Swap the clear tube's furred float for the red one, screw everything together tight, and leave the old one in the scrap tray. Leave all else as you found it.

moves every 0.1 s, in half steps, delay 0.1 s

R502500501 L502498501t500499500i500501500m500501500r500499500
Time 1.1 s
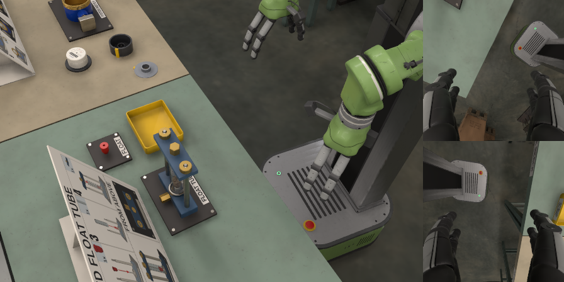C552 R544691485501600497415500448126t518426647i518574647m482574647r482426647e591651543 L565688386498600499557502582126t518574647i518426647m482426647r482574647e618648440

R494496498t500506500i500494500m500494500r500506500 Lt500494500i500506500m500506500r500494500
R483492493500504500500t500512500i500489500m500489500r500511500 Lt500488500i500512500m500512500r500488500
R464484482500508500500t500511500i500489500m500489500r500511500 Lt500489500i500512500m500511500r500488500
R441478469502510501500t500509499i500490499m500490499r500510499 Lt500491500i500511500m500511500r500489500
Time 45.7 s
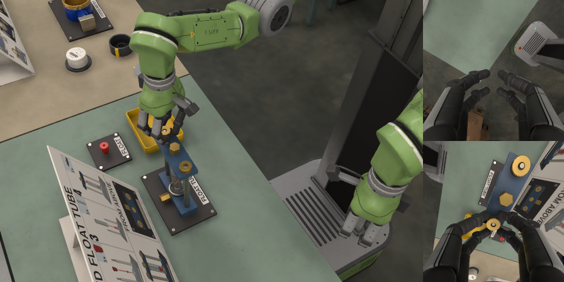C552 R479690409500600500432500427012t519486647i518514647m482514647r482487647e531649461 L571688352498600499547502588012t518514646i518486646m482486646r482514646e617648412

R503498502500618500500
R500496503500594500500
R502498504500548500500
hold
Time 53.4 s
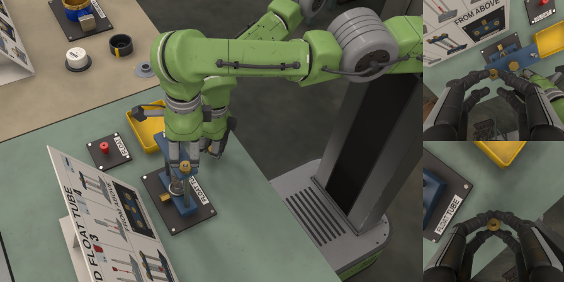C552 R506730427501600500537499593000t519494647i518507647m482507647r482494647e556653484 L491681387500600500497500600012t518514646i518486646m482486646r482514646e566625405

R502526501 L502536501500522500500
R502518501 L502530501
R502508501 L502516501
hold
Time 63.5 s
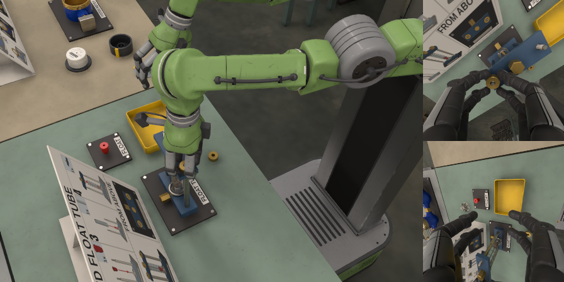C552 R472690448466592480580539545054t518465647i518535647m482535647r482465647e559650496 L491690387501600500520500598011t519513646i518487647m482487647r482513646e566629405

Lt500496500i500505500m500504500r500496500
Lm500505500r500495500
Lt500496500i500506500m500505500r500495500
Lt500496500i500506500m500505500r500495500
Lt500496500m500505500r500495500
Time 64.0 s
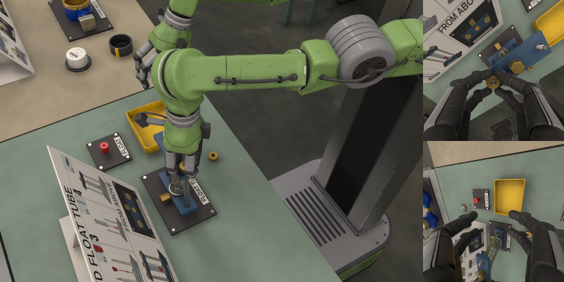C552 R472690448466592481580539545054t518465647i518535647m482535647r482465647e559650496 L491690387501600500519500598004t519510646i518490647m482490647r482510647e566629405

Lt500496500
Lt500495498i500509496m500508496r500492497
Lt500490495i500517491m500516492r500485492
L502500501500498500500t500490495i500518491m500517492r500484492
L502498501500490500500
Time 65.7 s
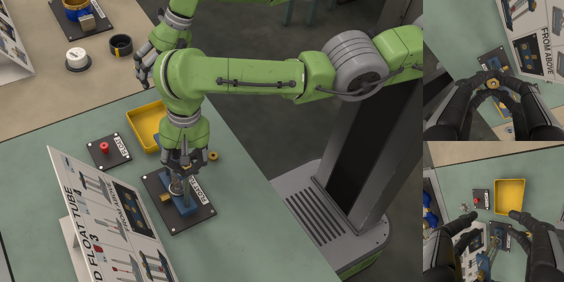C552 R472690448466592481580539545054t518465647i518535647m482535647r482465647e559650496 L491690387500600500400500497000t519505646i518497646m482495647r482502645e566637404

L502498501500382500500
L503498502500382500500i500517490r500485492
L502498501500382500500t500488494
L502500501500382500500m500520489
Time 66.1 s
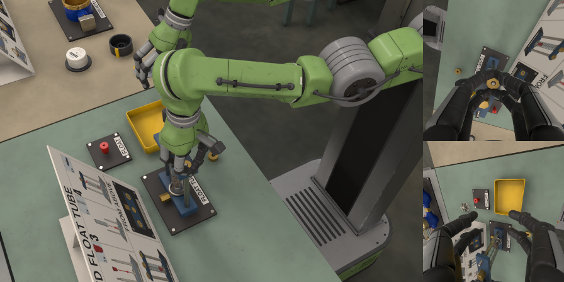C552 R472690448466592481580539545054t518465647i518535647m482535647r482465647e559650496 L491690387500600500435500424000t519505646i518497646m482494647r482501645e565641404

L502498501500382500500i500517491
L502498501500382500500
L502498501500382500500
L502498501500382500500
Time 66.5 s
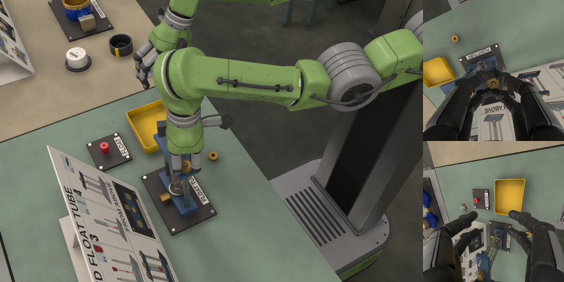C552 R472690448466592481580539545054t518465647i518535647m482535647r482465647e559650496 L491690387500600500523500403000t519505646i518498646m482495647r482501645e565644404

L502498501500382500500
L502498501500382500500m500519490
L502498501500382500500
L503498502500380500500
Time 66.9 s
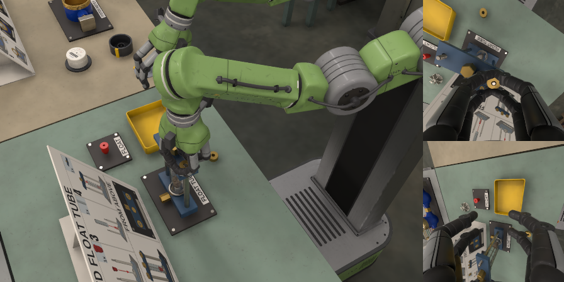C552 R472690448466592481580539545054t518465647i518535647m482535647r482465647e559650496 L491690387500600500588500452000t519505646i518498646m482495647r482502645e564646404

L503498502500380500500
L503498502500382500500i500516491
L502498501500382500500t499488494m500519490
L502498501500382500500r500486493
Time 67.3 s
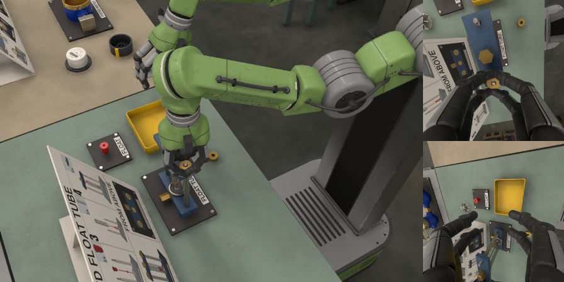C552 R472690448466592481580539545054t518465647i518535647m482535647r482465647e559650496 L491690387500600500594500533000t519505646i518498646m482495647r482502645e563648404

L502498501500400500500
L502500501499442502500t500488494r500485492
L502498501499480502500
hold
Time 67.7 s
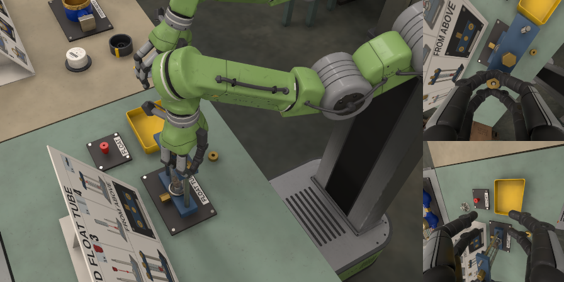C552 R472690448466592481580539545054t518465647i518535647m482535647r482465647e559650496 L491690387500600500554500584000t519505646i518498646m482494647r482501645e563649404

Lm500520489
L502498501500504500500t500489495i500515492m500519490r500487493
L502498501500510500500t500496497i500507496m500511494r500495497
L502498501500530500500t499504499i500495499m500498497r500506500
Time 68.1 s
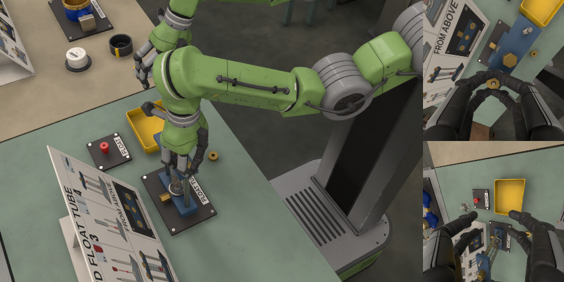C552 R472690448466592481580539545054t518465647i518535647m482535647r482465647e559650496 L491690387500600500553500585000t519505646i518498646m482494647r482501645e563649404

L502498501500570500500t499509501i500489501m500492500r500512502
L502496501502602501500m500490501r500512502
L503496502502618501500t500507502i500490502m500491502r500510502
L504496501500618500500t500502500i500496500m500497500r500506501
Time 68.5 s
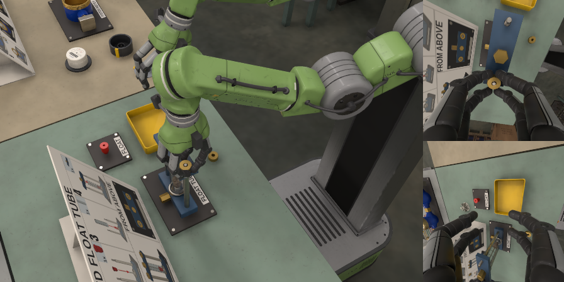C552 R472690448466592481580539545054t518465647i518535647m482535647r482465647e559650496 L491690387500600500578500563003t518510646i518491646m482491646r482508646e563648404

L504496501500618500500i500499500r500501500e502482501
L504498501500618500500r500499500
L503498500500618500500r500498500
L503500500500618500500
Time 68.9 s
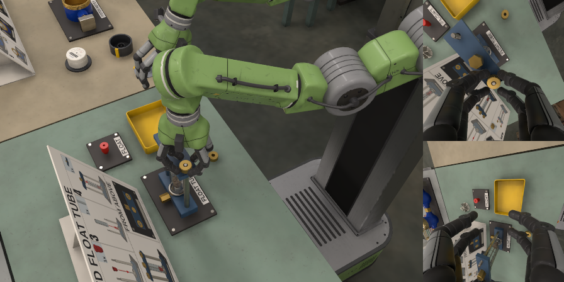C552 R472690448466592480580539545054t518465647i518535647m482535647r482465647e559650496 L491689387500600500597500474012t518514647i518486647m482486646r482515647e564646404

L502500501500618500500
L502498501500618500500
L502498501500620500500
L504498501500618500500
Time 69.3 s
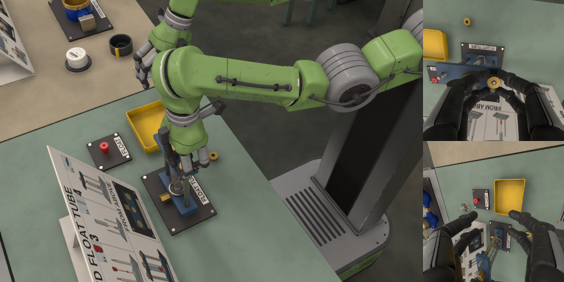C552 R472690448466592481580539545054t518465647i518535647m482535647r482465647e559650496 L491689387500600500546500411012t518514647i518486647m482486646r482514647e564644404

L503498500500618500500
L503498500502618501500
L503500500502618501500
L503498500500618500500
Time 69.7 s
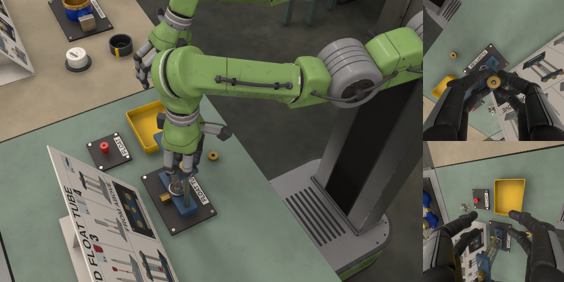C552 R472690448466592480580539545054t518465647i518535647m482535647r482465647e559650496 L491690387500600500464500407012t518514647i518486647m482486646r482514647e565641404

L503496500499618502500
L503498502499618502500
L503500502500618500500
L502498501500618500500e500474500
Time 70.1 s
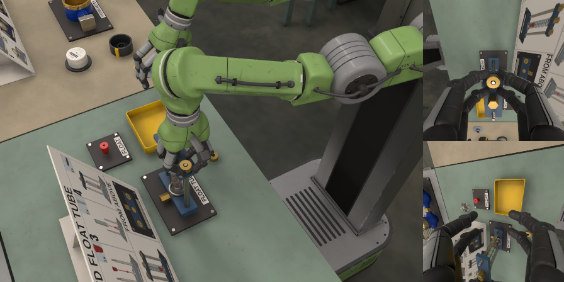C552 R472690448466592481580539545054t518465647i518535647m482535647r482465647e559650496 L491689387500600500411500454012t518514647i518486647m482486646r482514647e566638404

L503498500500618500500
L503498500500618500500
L503498500502618501500
L503498500502618501500
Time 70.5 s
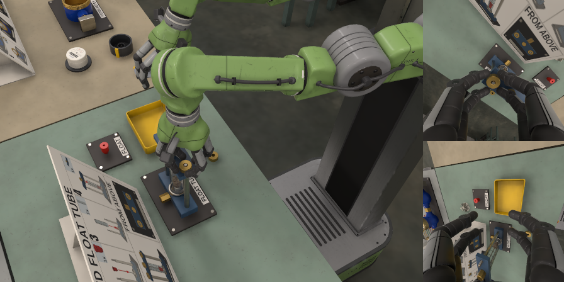C552 R472690448466592481580539545054t518465647i518535647m482535647r482465647e559650496 L491690387500600500406501535012t518514647i518486647m482486646r482514647e566633405

L504500501500618500500
L503500502500618500500
L502500501500618500500
L503500500502602501500
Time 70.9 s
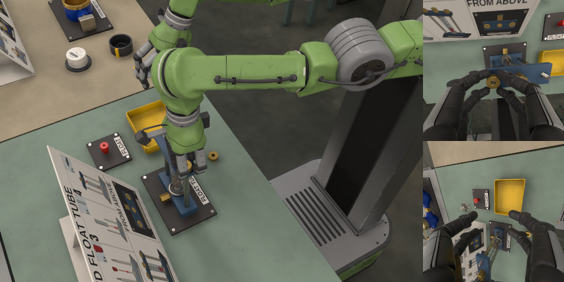C552 R472690448466592481580539545054t518465647i518535647m482535647r482465647e559650496 L491690387501600500473500596012t518514647i518486647m482486646r482514647e566630405

L503500500500558500500
L503498500500520500500
hold
hold
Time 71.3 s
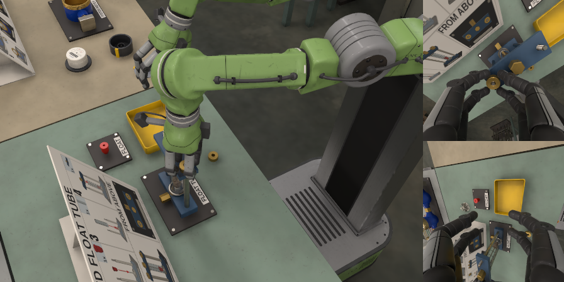C552 R472690448466592481580539545054t518465647i518535647m482535647r482465647e559650496 L491690387501600500520500598012t518514647i518486647m482486646r482514647e566628405

Lt500495500i500504500m500504500r500495500
Li500505500m500505500r500494500
Lt500495500i500505500r500494500
Lt500495500i500505500m500505500r500494500
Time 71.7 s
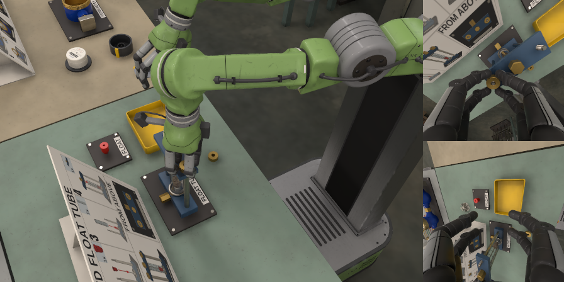C552 R472690448466592481580539545054t518465647i518535647m482535647r482465647e559650496 L491690387501600500519500598004t518510647i518490647m482489647r482510647e566628405

L503500500500498500500t500495500i500505500m500505500
L503500500499490502500i500505500m500505500r500496499
L503500500499468502500t500495498i500508497m500507497r500491496
L504500501500430500500t500489495i500515493m500515493r500484492
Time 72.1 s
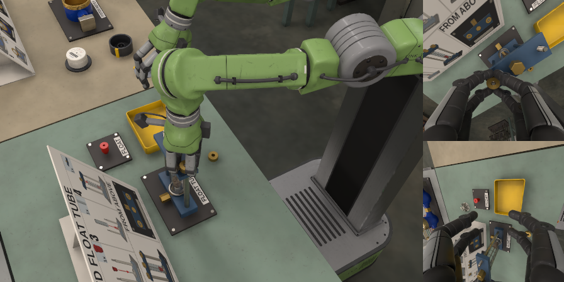C552 R472690448466592480580539545054t518465647i518535647m482535647r482465647e559650496 L491690387500600500514500599000t518506647i518493648m482492647r482507648e566628405

L503498500500398500500i500515492r500484492
L503498500500384500500t500488494i500516492m500516492r500484492
L503498500500382500500t500487494i500518491m500518491r500482491
L503498500500382500500t500486493i500520490m500520490r500480490
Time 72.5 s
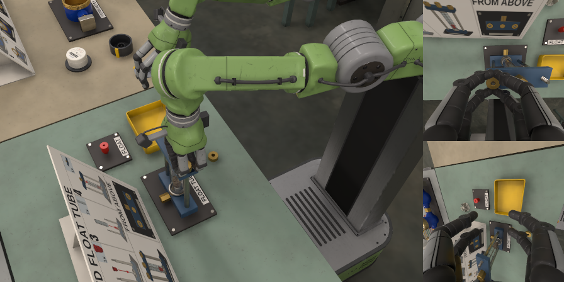C552 R471690448466592481580539545054t518465647i518535647m482535647r482465647e559650496 L491690387500600500447500585000t519505647i518494647m482493647r482504647e566631405

L504498501500382500500t500485492i500521489m500520489r500480489
L504498501500382500500t500486493i500520490m500520490
L504498501500382500500m500519490
L503498502500382500500
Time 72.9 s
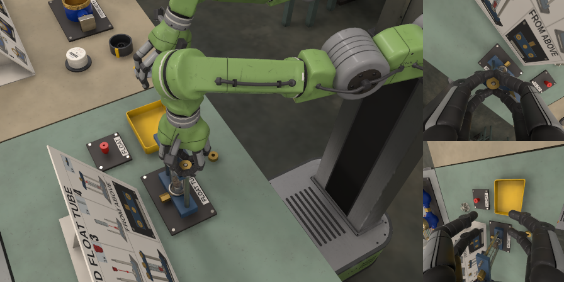C552 R471690448466592481580539545054t518465647i518535647m482535647r482465647e559650496 L491690387500600500402500518000t519505647i518495647m482494647r482504647e566635404

L503498502498382499500i500519490r500481490
L503498502500382500500
L503498502500380500500
L504498501500382500500
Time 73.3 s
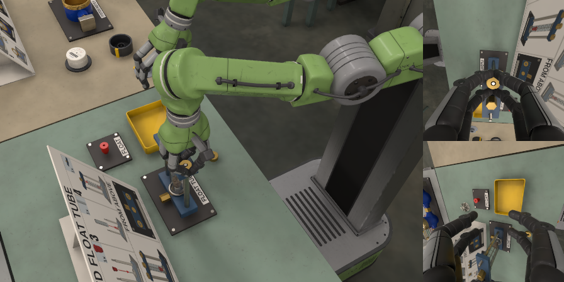C552 R472690448466592481580539545054t518465647i518535647m482535647r482465647e559650496 L491690387500600500421500439000t519505647i518495647m482494647r482504647e566639404

L503498502500382500500
L502498501500382500500
L502498501500382500500
L503498502500382500500
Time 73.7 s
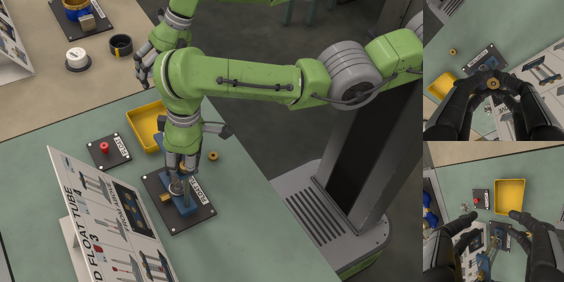C552 R472690448466592481580539545054t518465647i518535647m482535647r482465647e559650496 L491690387500600500482500402000t519505647i518495647m482494647r482504647e565643404

L503498502500380500500
L502498501500380500500
L502498501500382500500
L502498501500382500500
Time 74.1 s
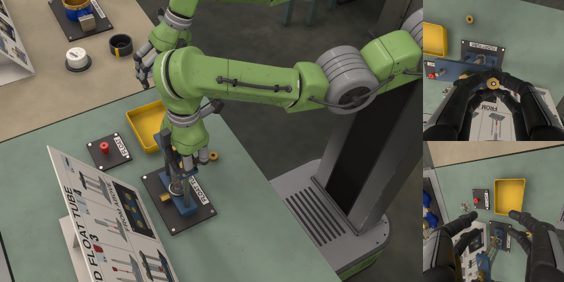C552 R472690448466592481580539545054t518465647i518535647m482535647r482465647e559650496 L491690387500600500561500421000t519505647i518495647m482494647r482504647e564645404

L502498501500382500500
L502498501500382500500
L502498501500382500500
L502498501500382500500
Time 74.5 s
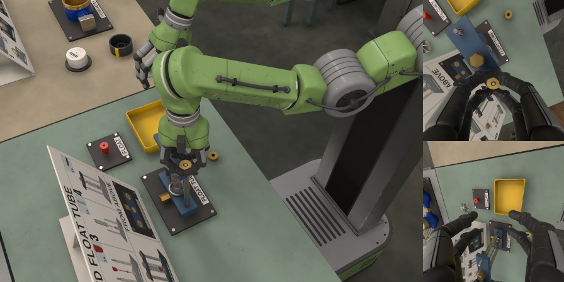C552 R472690448466592481580539545054t518465647i518535647m482535647r482465647e559650496 L491690387500600500600500502000t519505647i518495647m482494647r482504647e563647404

L504498501500380500500
L502498501499382502500
L502498501499398502500
L502498501500442500500
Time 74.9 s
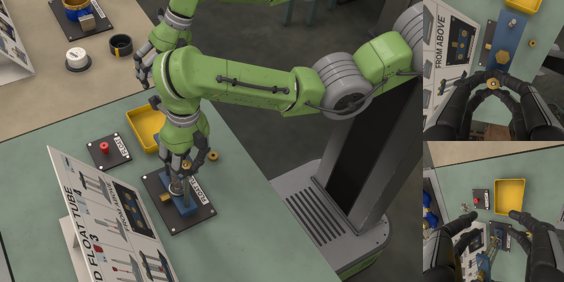C552 R472690448466592481580539545054t518465647i518535647m482535647r482465647e559650496 L491690387500600500566500575000t519505647i518495647m482494647r482504647e563649404

L502498501500480500500
Lt500490495i500515493m500515493r500485493
Lt500489494i500516492r500484492
L503498500500504500500t500490495i500514493m500514493r500486493
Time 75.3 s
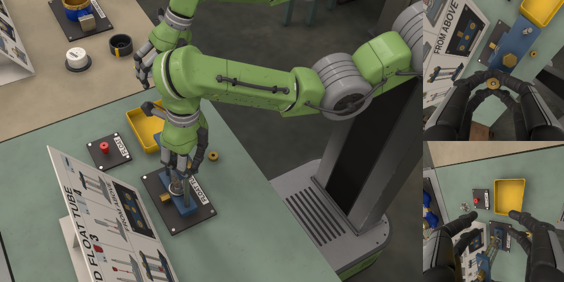C552 R472690448466592481580539545054t518465647i518535647m482535647r482465647e559650496 L491690387500600500552500585000t519505647i518494647m482494647r482504647e563649404

L503498500500510500500t500496497i500507496m500507496r500493496
L502498501500530500500t500504499i500497499m500498499r500504499
L503496502500570500500t500508500i500492500m500493500r500508500
L503496502502602501500r500508500
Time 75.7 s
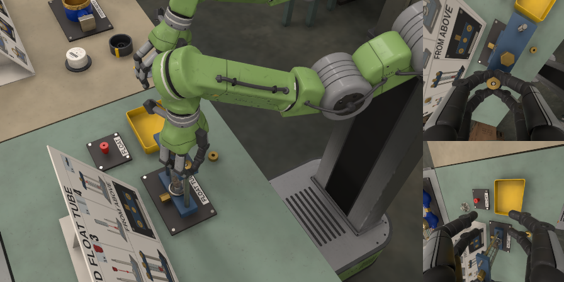C552 R472690448466592481580539545054t518465647i518535647m482535647r482465647e559650496 L491690387501600500565500576000t519508646i518493646m482493646r482507646e563649404

L503496500502616501500m500494501r500507501
L503498500500618500500r500503500
L503498500500620500500m500499500
L504500501500618500500
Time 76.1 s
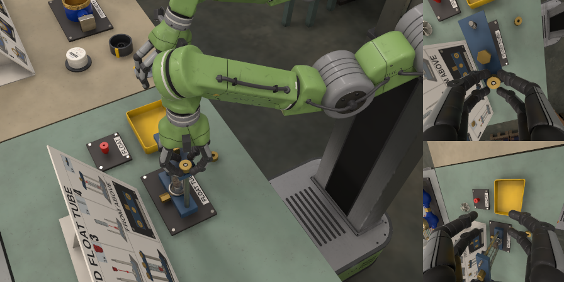C552 R472690448466592481580539545054t518465647i518535647m482535647r482465647e559650496 L491689387500600500599500516011t519513647i518487647m482486647r482514647e563648404

L503498500500618500500
L502498501500618500500
L502498501500618500500e503482500
L503498500500618500500
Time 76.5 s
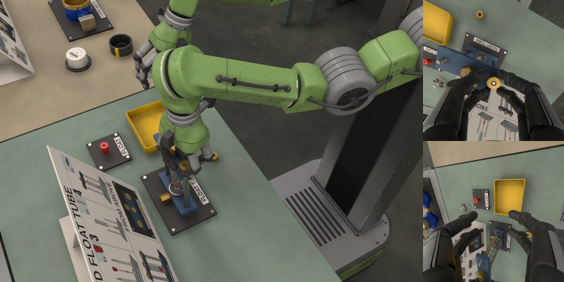C552 R472690448466592481580539545054t518465647i518535647m482535647r482465647e559650496 L491689387500600500571500429011t519513647i518486647m482486647r482514647e564646404

L504498501502618501500
L504498501502618501500
L503500500500618500500
L502498501500618500500
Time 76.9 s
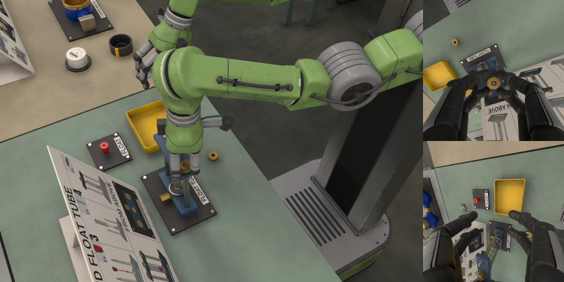C552 R472690448466592480580539545054t518465647i518535647m482535647r482465647e559650496 L491689387500600500495500400011t519513647i518486647m482486647r482514647e565643404

L502500501500618500500
L504498501499618502500
L503498500499618502500
L503498500500618500500
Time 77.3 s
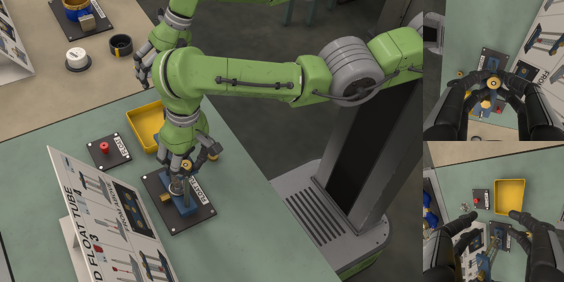C552 R472690448466592481580539545054t518465647i518535647m482535647r482465647e559650496 L491690387500600500430500429011t519513647i518486647m482486647r482514647e565640404

L503498500500618500500
L502498501502618501500
L502498501502618501500
L503498500500618500500
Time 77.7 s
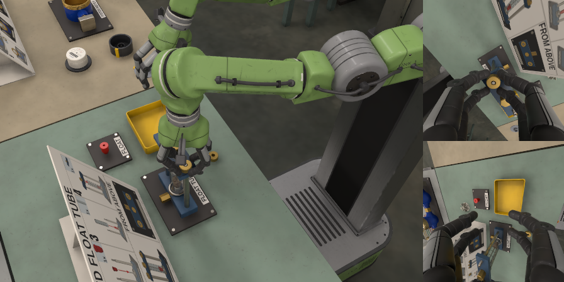C552 R472690448466592481580539545054t518465647i518535647m482535647r482465647e559650496 L491690387500600500401500515011t519513647i518486647m482486647r482514647e566637404

L504498501500618500500e502476501
L504498501500618500500
L503498500502618501500
L503498500502620501500
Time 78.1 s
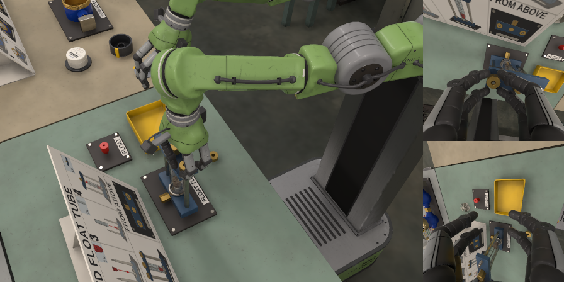C552 R472690448466592481580539545054t518465647i518535647m482535647r482465647e559650496 L491689387501600500436500577011t519513647i518486647m482486647r482514647e566633405

L502500501500620500500
L502500501499602502500
L502498501499558502500
hold
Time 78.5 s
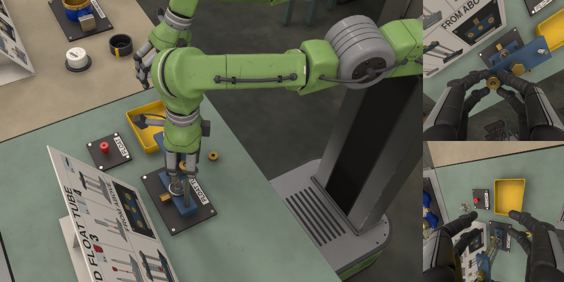C552 R472690448466592481580539545054t518465647i518535647m482535647r482465647e559650496 L491690387500600500517500599011t519513647i518486647m482486647r482514647e566629405

L503498500500502500500
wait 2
Lt500495500i500505500m500504500r500496500
Lm500505500r500495500
Lt500495500i500506500m500505500r500495500
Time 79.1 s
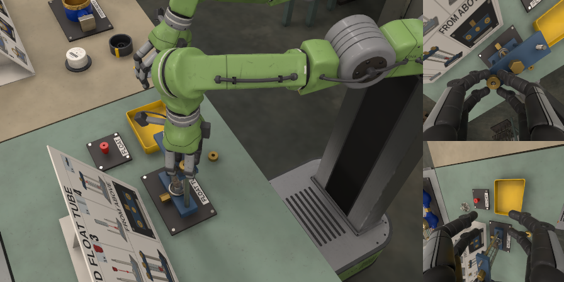C552 R472690448466592481580539545054t518465647i518535647m482535647r482465647e559650496 L491690387500600500520500598009t519512647i518487647m482487647r482513647e566629405

Lt500495500i500506500m500505500r500495500
L504500501500496500500t500495500i500505500m500505500r500495500
L504500501500490500500t500499499i500503499m500503499r500498499
L503500500500470500500t500494497i500510495m500509496r500491496
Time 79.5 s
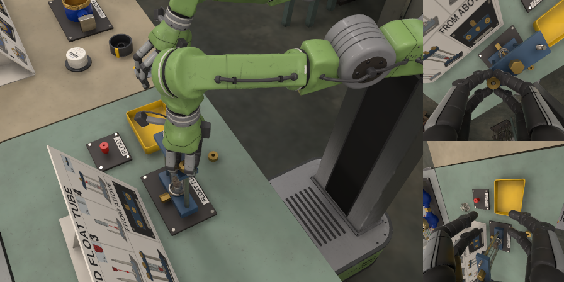C552 R472690448466592481580539545054t518465647i518535647m482535647r482465647e559650496 L491690387500600500519500598000t519506647i518493648m482492647r482508647e566629405

L503500500500430500500t500490496i500515493m500514494r500486494
L503498500500398500500t500488495i500516492m500515493r500485493
L502498501500384500500i500516492m500515493r500485493
L503498500500382500500t499487494i500518491m500517492r500484492
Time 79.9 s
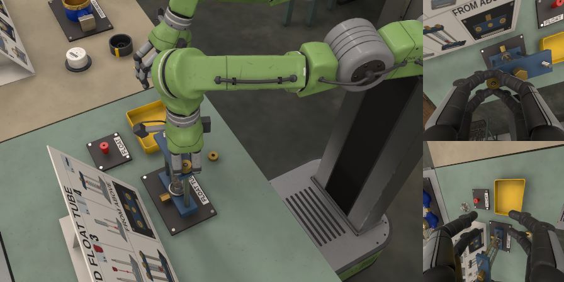C552 R472690448466592481580539545054t518465647i518535647m482535647r482465647e559650496 L491690387500600500486500599000t519506647i518494647m482494646r482506646e566631405

L504498501500380500500t499486493i500520490m500519490r500482491
L503498500499382502500i500521489m500520490r500481490
L502498501500382500500
L503498502500382500500
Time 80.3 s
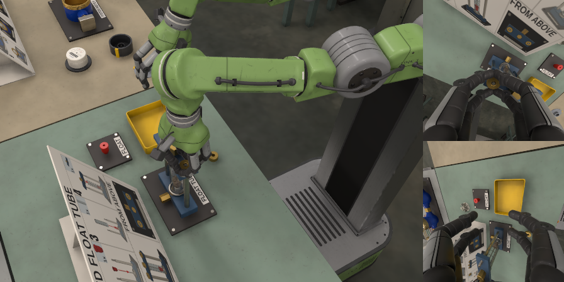C552 R471690448466592481580539545054t518465647i518535647m482535647r482465647e559650496 L491690387500600500412500547000t519505647i518495647m482494646r482505646e566635404

L504498501500380500500
L503498500500382500500
L502498501500382500500
L502498501498382499500
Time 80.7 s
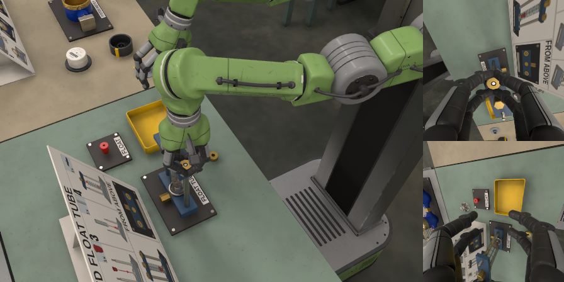C552 R472690448466592481580539545054t518465647i518535647m482535647r482465647e559650496 L491690387500600500403500476000t518505647i518495647m482495646r482505646e566639404

L503498502500382500500
L503498500500382500500
L503498500500382500500
L502498501500380500500
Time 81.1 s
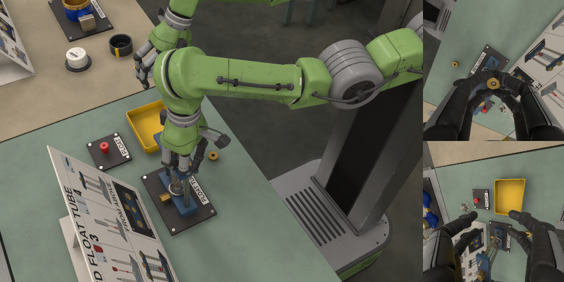C552 R472690448466592481580539545054t518465647i518535647m482535647r482465647e559650496 L491690387500600500452500412000t518505647i518495647m482495646r482505646e565642404

L503498502500380500500
L503498500500382500500
L503498500500382500500
L503498500500382500500
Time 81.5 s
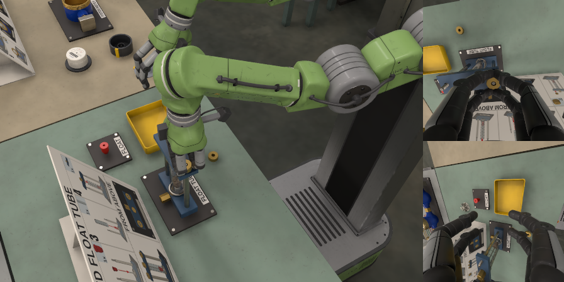C552 R472690448466592481580539545054t518465647i518535647m482535647r482465647e559650496 L491690387500600500543500410000t518505647i518495647m482495646r482505646e564645404

L502498501500382500500
L502498501500382500500
L503498500500382500500
L504498501500382500500
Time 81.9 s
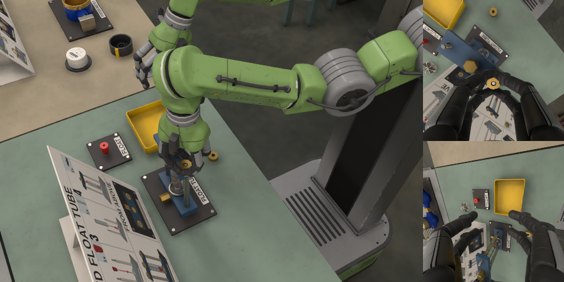C552 R472690448466592480580539545054t518465647i518535647m482535647r482465647e559650496 L491690387500600500592500462000t518505647i518495647m482495646r482505646e564647404

L504498501500382500500
L502498501500380500500
L502498501500380500500
L504498501499400502500
